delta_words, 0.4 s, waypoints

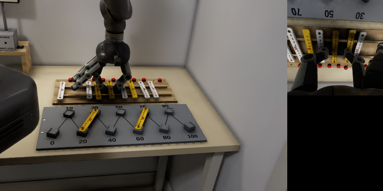R -69 495 893, -2 100 0, -98 -2 -19, 15, tips 0 -21 176, 30 125 157, 0 18 179, -30 125 157. Camera 520, 5 50 86, 100 -10 0

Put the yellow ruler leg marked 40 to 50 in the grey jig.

R up 16 near 6 tipaway 0 close 15t500503499i500488510m500494497r500491508
